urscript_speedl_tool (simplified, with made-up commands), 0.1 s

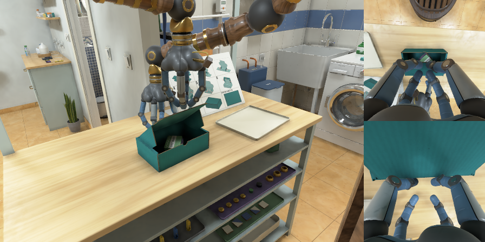R -116 453 877, -3 98 -20, -99 0 13, 54, tips 0 -36 181, 37 0 178, 0 37 179, -37 0 179. L -4 285 717, 0 100 0, -12 0 -99, 19, tips 0 19 179, 20 0 179, 0 -19 179, -20 0 179. Base. Camera 1377, -2 44 90, 100 4 0

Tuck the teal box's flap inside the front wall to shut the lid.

right: speedl(in_tool([0.000, 0.000, 0.000, 0.00, 0.00, 0.00]), a=5)
right: rq_move(184)
right: set_thumb([0.000, -0.009, -0.009])
right: set_index([0.000, 0.000, 0.000])
right: set_middle([0.000, 0.000, 0.000])
right: set_ring([0.000, 0.000, 0.000])
left: speedl(in_tool([0.034, 0.028, 0.038, 0.00, 0.00, 0.00]), a=5)
left: rq_move(230)
left: set_thumb([0.000, 0.000, 0.000])
left: set_index([0.000, 0.000, 0.000])
left: set_middle([0.000, 0.000, 0.000])
left: set_ring([0.000, 0.000, 0.000])
set_base([0.000, 0.000, 0.00])
